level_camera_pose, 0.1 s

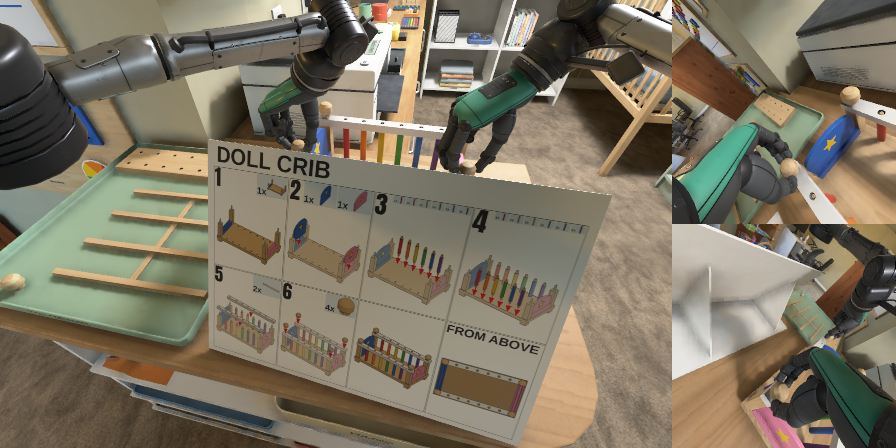R 199 296 413, -1 100 -1, -99 -1 -12, 24, tips 15 27 125, 23 67 126, 7 66 125, -10 40 66, -21 39 59. L -79 294 496, 0 100 1, 83 0 -56, 23, tips 15 -27 125, 24 -66 126, 6 -66 126, -10 -40 66, -21 -39 60. Base. Head 11 34. Camera 454, -3 71 70, 100 4 0
R550574353499600499401499488024t500500500i500500500m500500500r500500500l500500500 L480573374500600501583500444023t500500500i500500500m500500500r500500500l500500500 B500500500 E500500

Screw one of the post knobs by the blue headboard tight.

R550574353500600500400500499021t500504499m500498500l501499499 L480573374500600501576500435007t501491497i499505498m500504497r500500497l500500498
